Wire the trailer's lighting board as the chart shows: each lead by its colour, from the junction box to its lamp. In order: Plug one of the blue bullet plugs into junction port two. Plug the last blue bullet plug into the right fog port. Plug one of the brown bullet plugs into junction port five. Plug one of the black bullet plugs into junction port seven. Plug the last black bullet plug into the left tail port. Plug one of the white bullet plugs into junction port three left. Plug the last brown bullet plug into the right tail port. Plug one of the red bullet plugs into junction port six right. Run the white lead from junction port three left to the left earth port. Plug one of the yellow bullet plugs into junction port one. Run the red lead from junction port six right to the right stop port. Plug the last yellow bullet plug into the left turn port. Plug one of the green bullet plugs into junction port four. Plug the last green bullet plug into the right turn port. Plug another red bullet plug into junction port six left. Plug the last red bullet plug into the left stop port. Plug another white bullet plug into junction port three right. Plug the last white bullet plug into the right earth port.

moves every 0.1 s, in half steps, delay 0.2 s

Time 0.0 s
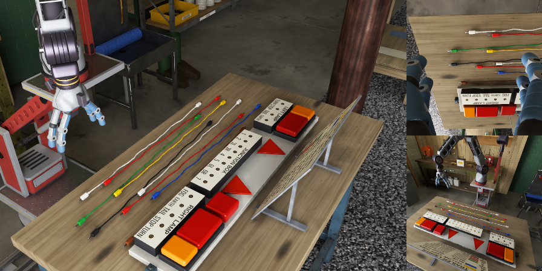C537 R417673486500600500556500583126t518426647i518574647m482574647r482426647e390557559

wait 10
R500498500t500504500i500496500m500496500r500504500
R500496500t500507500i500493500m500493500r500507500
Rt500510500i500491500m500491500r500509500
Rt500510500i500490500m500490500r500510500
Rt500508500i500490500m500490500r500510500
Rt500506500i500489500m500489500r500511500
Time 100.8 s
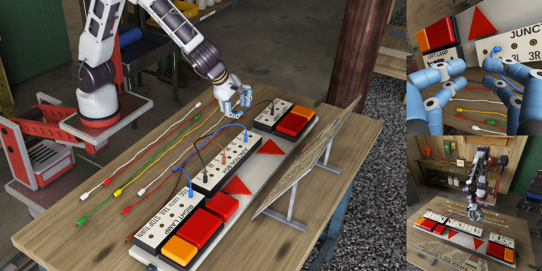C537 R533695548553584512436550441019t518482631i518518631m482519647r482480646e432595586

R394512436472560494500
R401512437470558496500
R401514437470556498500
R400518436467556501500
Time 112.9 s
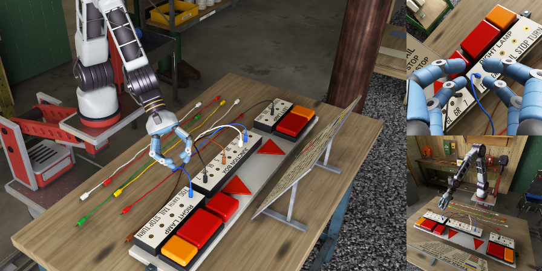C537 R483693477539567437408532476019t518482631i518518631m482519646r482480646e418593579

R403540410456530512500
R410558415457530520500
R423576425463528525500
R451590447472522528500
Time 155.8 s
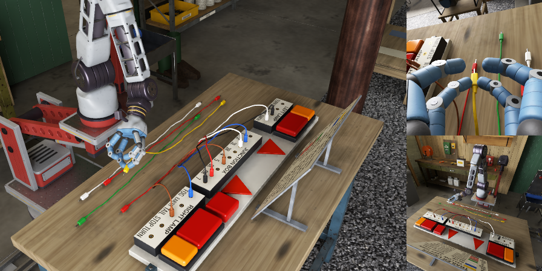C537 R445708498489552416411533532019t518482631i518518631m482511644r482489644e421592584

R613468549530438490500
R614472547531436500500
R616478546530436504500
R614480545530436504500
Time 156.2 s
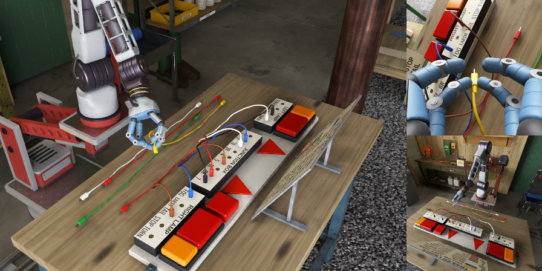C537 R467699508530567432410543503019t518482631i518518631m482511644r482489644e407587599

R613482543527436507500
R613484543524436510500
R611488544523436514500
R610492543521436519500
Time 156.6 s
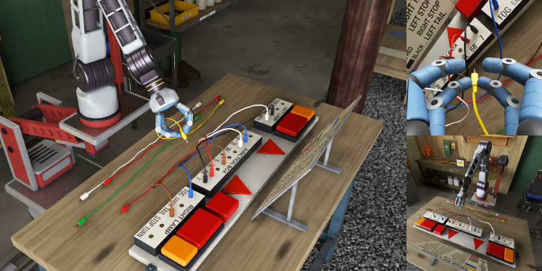C537 R489696519550579464414541471019t518482631i518518631m482511644r482489644e409588597

R607494543518438524500
R606498544514440528500
R606500547510440530500
R606502550505442534500
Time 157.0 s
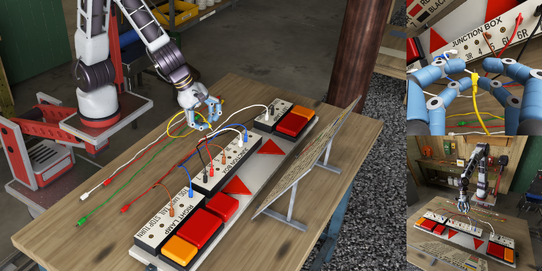C537 R511694529546589498428537442019t518482631i518518631m482511644r482489644e422591587

R606506553501444538500
R604510554496448541500
R603522556493452544500
R597534556488456545500
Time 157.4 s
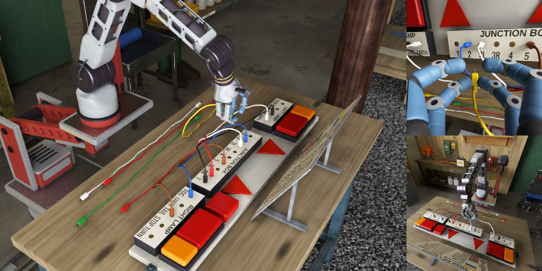C537 R531694540520597515449524417019t518482631i518518631m482511644r482489644e444601579

R576554543490468541500
R547566527493480532500
R521560510497492520500
R507544504501498510500
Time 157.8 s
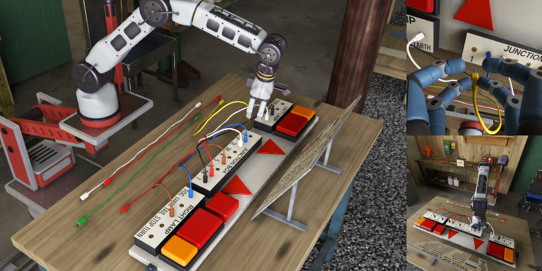C537 R549701551486599509472505404019t518482631i518518631m482511644r482489644e471621579

R500520500500500503500
hold
R500500500
hold
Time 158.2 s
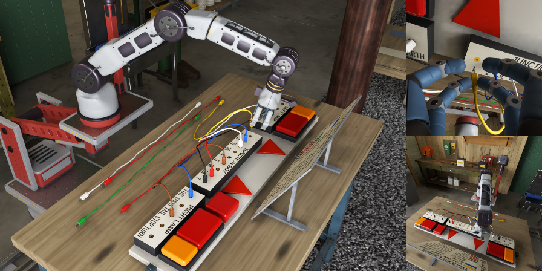C537 R551710552475597507476501403019t518482631i518518631m482511644r482489644e479630579

hold
R500512497500500506500
R500526492501500510500
R501534493500500508500
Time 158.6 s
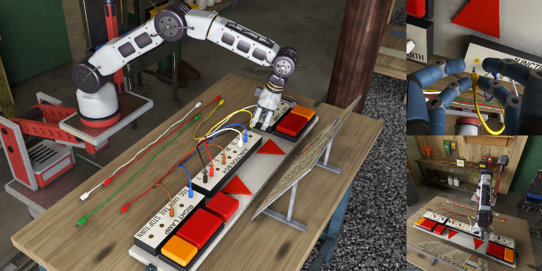C537 R551710552476597507476501403019t518482631i518518631m482511644r482489644e479630579

R500528497
R500526500
R500526500
R499526501
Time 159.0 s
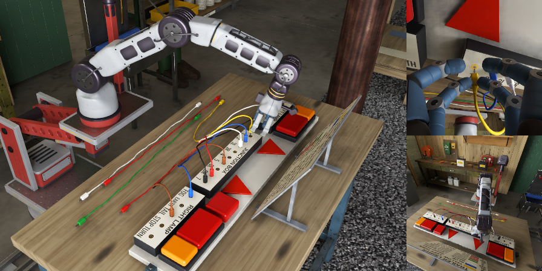C537 R551716551471595507476500403019t518482631i518518631m482511644r482489644e483635578

R499530501
R497530500
R496530501
R496524501
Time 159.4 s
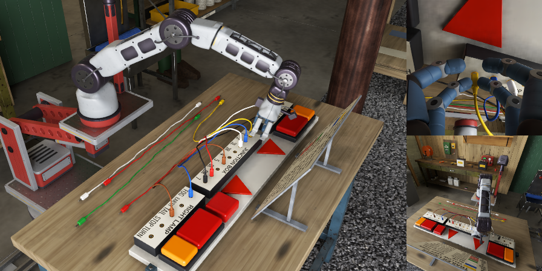C537 R551721551471595507476500403020t518482631i518518631m482511643r482489643e483636577

hold
R499512501
R500506500
hold
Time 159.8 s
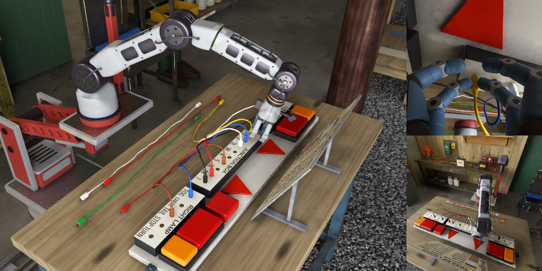C537 R551722551471595507476500403020t518482631i518518631m482511642r482489642e484637577

hold
Rm500500499r500500498
Rm500509498r500491498
hold
Rm500509497r500491497
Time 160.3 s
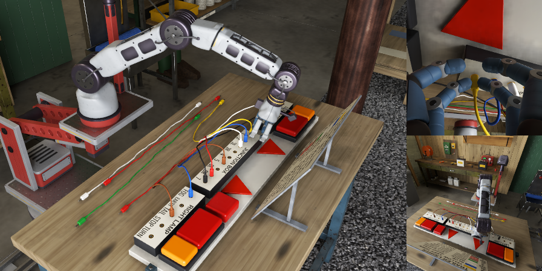C537 R551722551471595507476500403020t518482631i518518631m482512642r482488642e484637577

Rm500506503r500493503
Rm500500504r500499504
Rm500496503r500504503
Rm500497503r500503503
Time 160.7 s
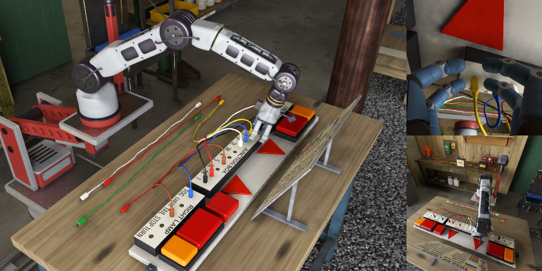C537 R551723551471595507476500403020t518482631i518518631m482522642r482478641e484637577

Rr500501503
Rm500500502
Rm500500501
Rr500500501
R500496500r500500501
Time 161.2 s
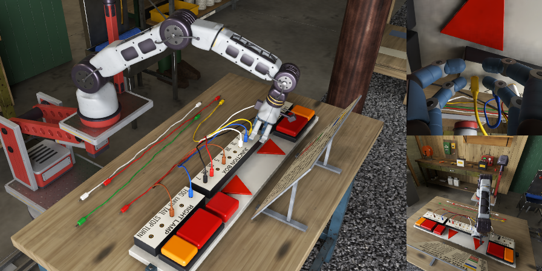C537 R551722551471595507476500403019t518482631i518518631m482520646r482480646e484637577

R501480499500500497500r500500502
R503456497499500490500r500500501
R503428494500504477500
R496412487504510465500r500500499
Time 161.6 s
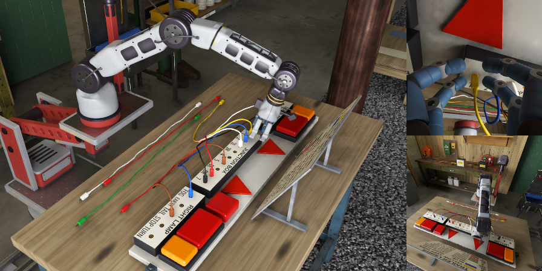C537 R551720551472596507476500403019t518482631i518518631m482520646r482480648e483636577

R475406469507520453500
R454412453510528448500r500500499
R428432439509536446500
R414456430506544449500
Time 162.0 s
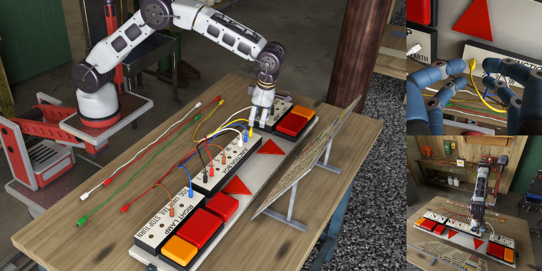C537 R549703547499599511468511406019t518482631i518518631m482520646r482480647e470620577

R401474426502550453500
R399484429497554458500
R397494430492556463500
R396500432487558467500
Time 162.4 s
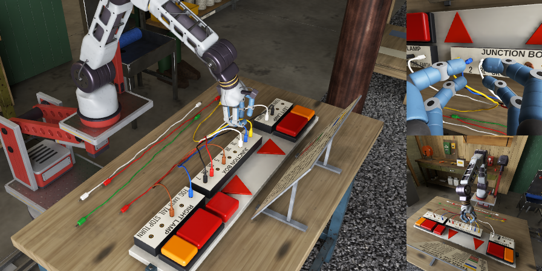C537 R533694533537592509447529420019t518482631i518518631m482520646r482480647e442601578

R397504433482560473500
R396504434479562479500
R396508434475562486500
R394512436473562490500
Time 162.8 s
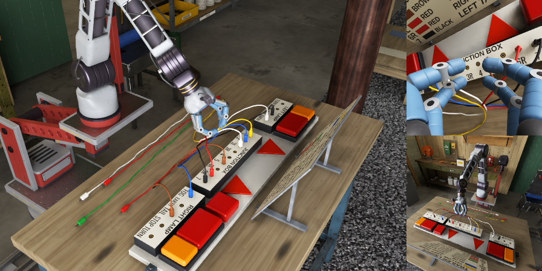C537 R512693518555581481426537444019t518482631i518518631m482520646r482480647e423592584

R396516434470562493500
R394518433469562494500
R394522430469560497500
R396524432467560501500
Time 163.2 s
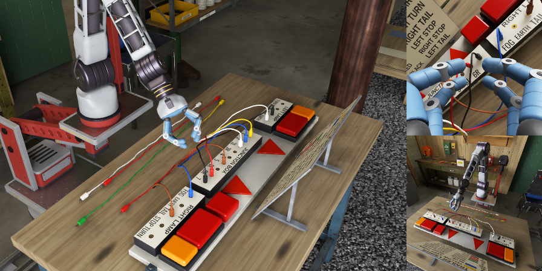C537 R490695503545570444411536473019t518482631i518518631m482520646r482480647e415589591

R401526432469560511500
R408528433469560520500
R416532434472560525500
R425538439473558530500
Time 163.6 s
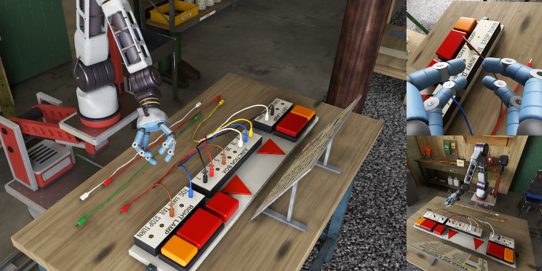C537 R468699488514556418405531505019t518482631i518518631m482520646r482480647e418591586

R435548443477556534500
R448560447481554538500
R468568462486546537500
R489570477491534531500
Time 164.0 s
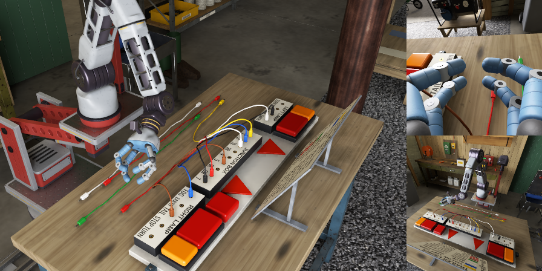C537 R450706476469539413409515539019t518482631i518518631m482520646r482480647e433600570

R501560490496520521500
R504544496500508511500
R504522499
hold
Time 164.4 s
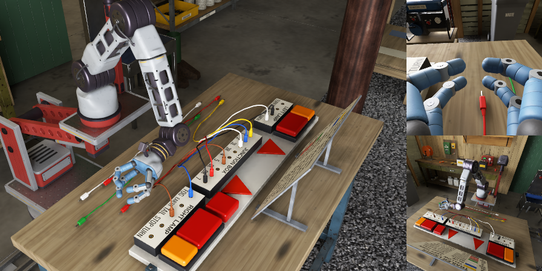C537 R446719472445526421418501557019t518482631i518518631m482520646r482480647e450617554

hold
hold
R498522518
R494542534501498499500
R496550530
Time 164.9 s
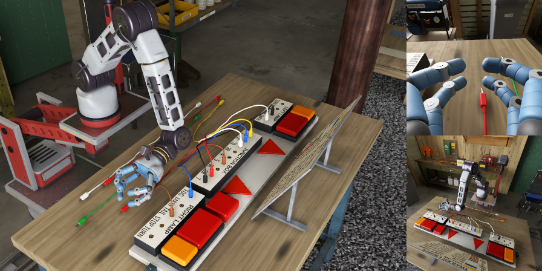C537 R447720472445526421418500557019t518482631i518518631m482520646r482480647e452620552

R497542511
R501532501
R500520500
R500510500
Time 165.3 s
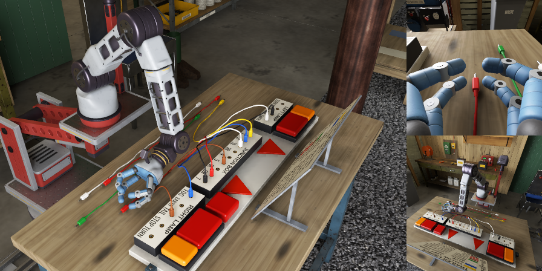C537 R446729477445527421418500557019t518482631i518518631m482520646r482480647e456624550

hold
hold
hold
Rm500484496r500516496
Rm500480492r500520492
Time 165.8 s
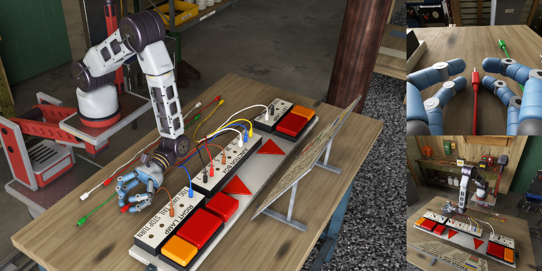C537 R446732477445527421418500557019t518482631i518518631m482520646r482480647e457626549

Rm500481491r500519491
Rm500481490r500519490
hold
Rm500481490r500519490
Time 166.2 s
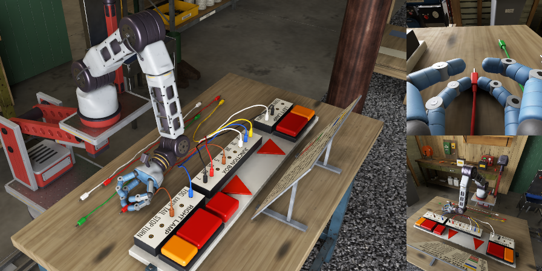C537 R446732477445527421418500557019t518482631i518518631m482511644r482489644e457626549

hold
hold
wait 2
R499482501501496496500
R497464500506490492500
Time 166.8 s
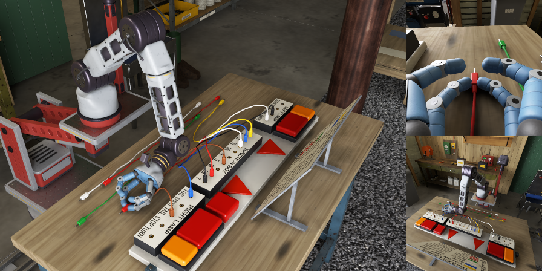C537 R446732477445527421418500557020t518482631i518518631m482511644r482489644e457626549

R492450497516478482500
R492448494524466476500
R489434494530454470500
R493430493533448470500
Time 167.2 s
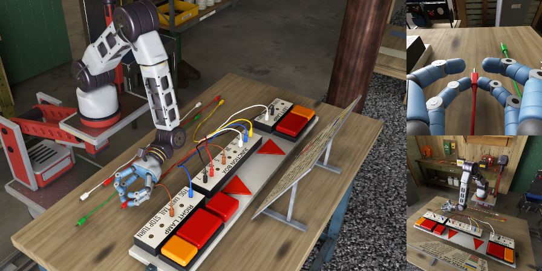C537 R446726476453534418414503550020t518482631i518518631m482511644r482489644e450618553

R494422489531442475500
R506422483531438483500
R514424475531436495500
R524430468528436506500
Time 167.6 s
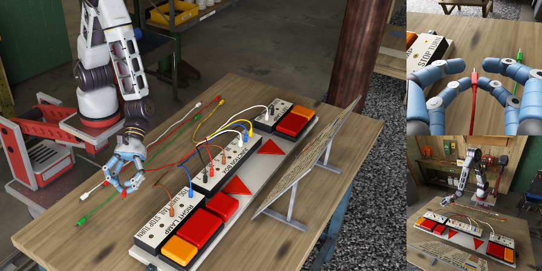C537 R445713474491557418403513519020t518482631i518518631m482511644r482489644e424598568

R530444462523436511500
R538454459520436511500
R544466459517436511500
R548470458515436513500
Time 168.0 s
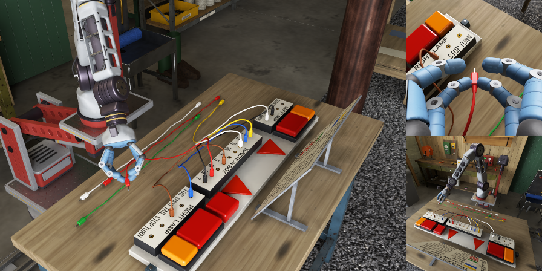C537 R450700469523572434403510478020t518482631i518518631m482511644r482489644e411592577

R548478461515438518500
R547484462517438523500
R547488465517440528500
R545494463515444533500
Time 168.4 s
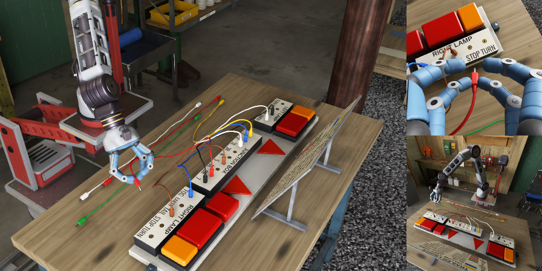C537 R460694462539582457421505439020t518482631i518518631m482511644r482489644e411596567

R547498465514446537500
R550502465514450540500
R551510466512452544500
R548518466512456550500
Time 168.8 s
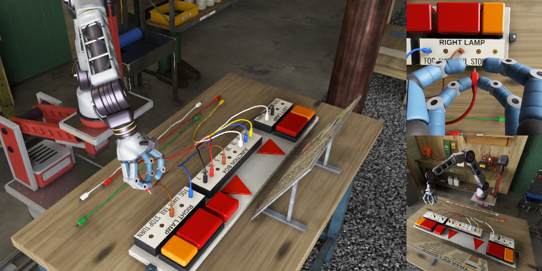C537 R469692455531593482451499413020t518482631i518518631m482511644r482489644e419606551

R543534472514462554500
R535548479515470555500
R524556487512480547500
R513560493511488534500
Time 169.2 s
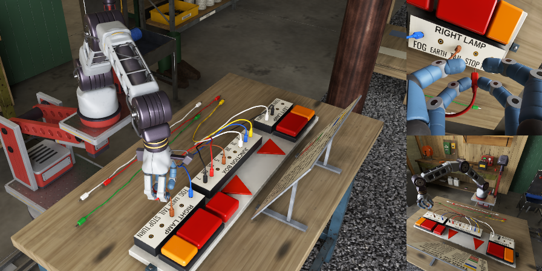C537 R478696449500600496482496402020t518482631i518518631m482511644r482489644e435624535

R504550496508494520500
R503542497
R500520500503500503500
hold
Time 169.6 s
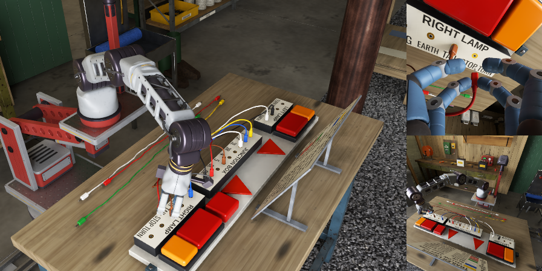C537 R480708447475597503493501400020t518482631i518518631m482511644r482489644e447645526

R500502500500500500500
hold
hold
R503512500500500503500
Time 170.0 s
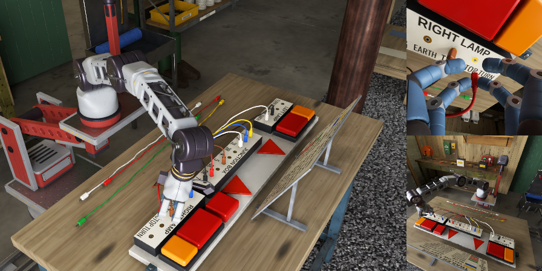C537 R480710448474596504493502400020t518482631i518518631m482511644r482489644e448647526

R503522500
R503530500
R500524500
R500526500
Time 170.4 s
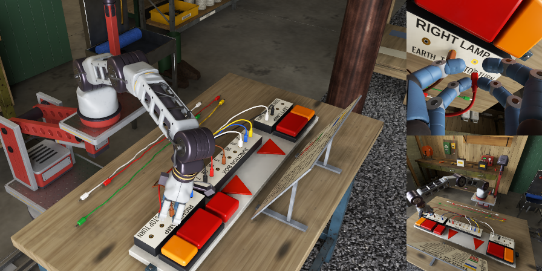C537 R481713448473596504493502400020t518482631i518518631m482511644r482489644e449648526

R500526500
R499528501
R497530500
R497530500
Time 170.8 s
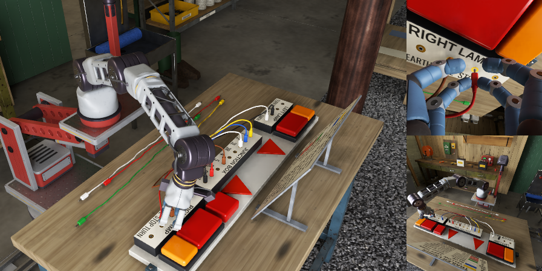C537 R481718448473596504493502400020t518482631i518518631m482511643r482489644e449649525

R497532500
R497530500
hold
R500516500
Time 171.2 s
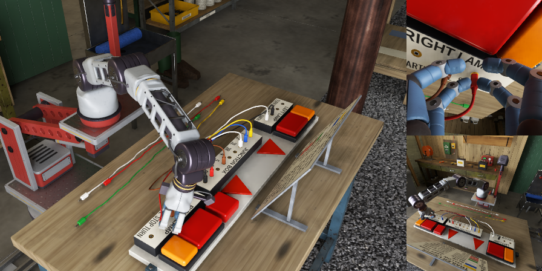C537 R481721448472596503493501400020t518482631i518518631m482510642r482488643e449649525

R500510500
R500510500501500499500
hold
hold
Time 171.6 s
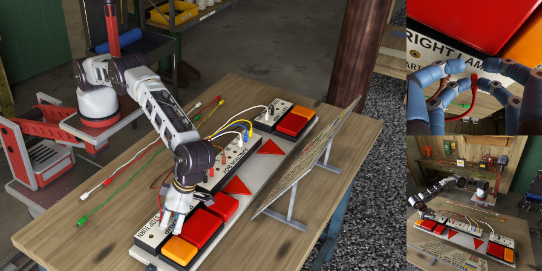C537 R481721447472596503493502400020t518482631i518518631m482510642r482488642e449650525

Rm500500498r500500498
Rm500509498r500491498
hold
Rm500509497r500491497
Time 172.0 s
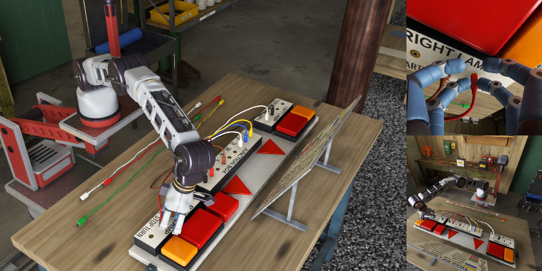C537 R481721447472596504493502400020t518482631i518518631m482512641r482487642e449650525

Rm500508501r500494501
Rm500503502r500498502
Rm500500503r500500503
Rr500502503
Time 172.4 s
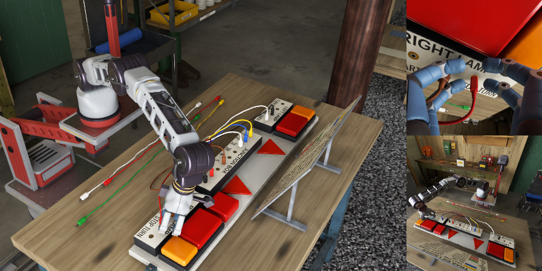C537 R480722447473596504493502400019t518482631i518517630m482522640r482478640e449650525

Rr500503503
hold
Rr500501499
hold
R500498500
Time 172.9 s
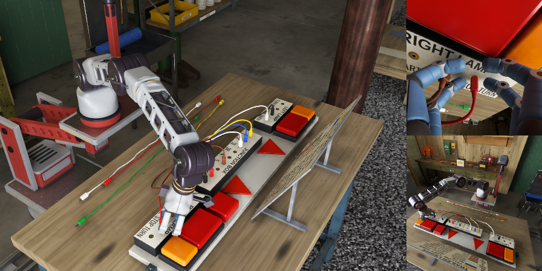C537 R480722448473596504493502400019t518482631i518518630m482521642r482480645e449650525

R503480500497500500500
R507456501496498496500r500499500
R513426510497494489500m500499503r500499502
R515410521503488480500r500500503
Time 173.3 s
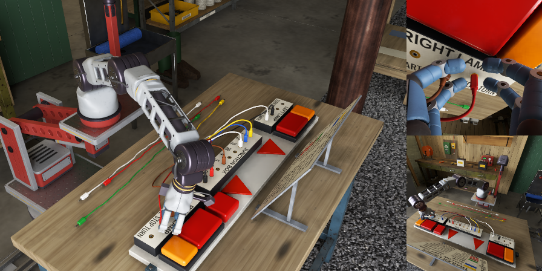C537 R481720447473596503493501400020t518482631i518518631m482521642r482480643e449649525

R521408552510480473500m500499503
R526422584519472470500m500499502
R532444609526468469500r500501501
R532466618528468469500m500499501
